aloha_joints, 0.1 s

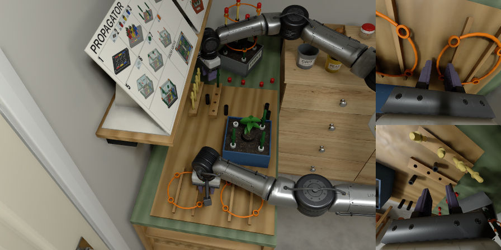R joints 107 48 -118 61 108 -83 -17, 627 -476 175, 0 1 -100, 43 -90 -1, 32. L joints 81 -7 -82 28 78 -87 110, 689 0 62, 0 0 -100, 97 -26 0, 30. Torso joints 252. Base. Camera 726 545 1093, 1 -63 -77, -100 7 -7
[1.422, -0.118, -1.434, 0.497, 1.364, -1.516, 1.920, 0.32, 1.875, 0.846, -2.053, 1.059, 1.881, -1.454, -0.304, 0.34, 0.252, 0.000, 0.000, 0.000]

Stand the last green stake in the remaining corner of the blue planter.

[1.423, -0.115, -1.434, 0.502, 1.364, -1.518, 1.923, 0.32, 1.924, 0.928, -2.100, 1.078, 1.877, -1.455, -0.425, 0.34, 0.251, 0.000, 0.000, 0.000]
